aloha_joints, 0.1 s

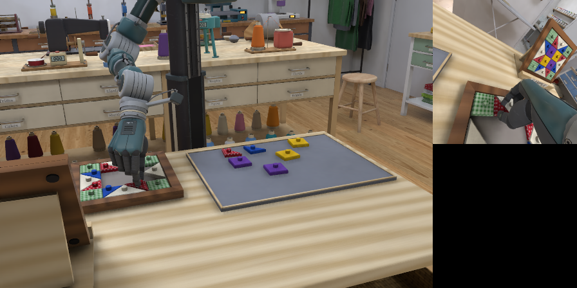R joints -21 30 32 89 17 -53 35, 325 -588 40, 3 0 -100, 57 -82 1, 4, tips 15 33 124, 16 60 125, 7 45 63, -10 43 56, -22 42 51. Torso joints 827. Base. Camera 1031 -1111 458, -62 70 -36, 76 66 -2
[-0.364, 0.531, 0.565, 1.549, 0.292, -0.921, 0.604, 0.04, 0.015, 0.033, 0.124, 0.016, 0.060, 0.125, 0.007, 0.045, 0.063, -0.010, 0.043, 0.056, -0.022, 0.042, 0.051, 0.827, 0.000, 0.000, 0.000]

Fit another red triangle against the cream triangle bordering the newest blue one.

[-0.367, 0.532, 0.568, 1.559, 0.294, -0.931, 0.606, 0.06, 0.015, 0.033, 0.124, 0.016, 0.062, 0.125, 0.007, 0.045, 0.063, -0.010, 0.044, 0.056, -0.021, 0.042, 0.052, 0.827, 0.000, 0.000, 0.000]
